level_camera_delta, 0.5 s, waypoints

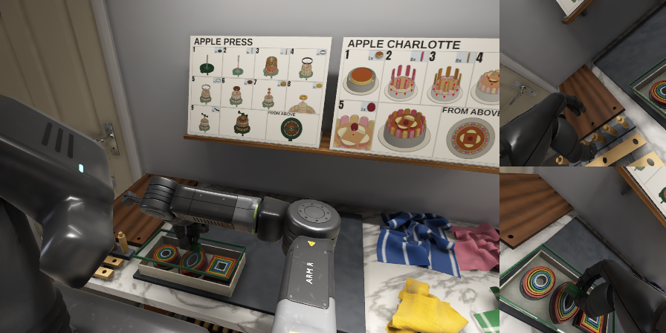R -167 548 592, 2 100 -8, 30 7 95, 8, tips 15 35 124, 24 58 125, 8 58 125, -11 43 56, -22 42 51. L -433 499 667, 0 100 0, -32 0 -95, 63, tips 15 -7 124, 24 -86 125, 6 -86 125, -10 -40 66, -21 -39 60. Base. Camera 1505, -1 48 88, 100 2 0

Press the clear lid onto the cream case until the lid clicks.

R499506501503496497492t503528488i498487494m498486493r500500500l500500500 L500500500500500500501t500500500i500500500m500500500r500500499l500500500 B500500500
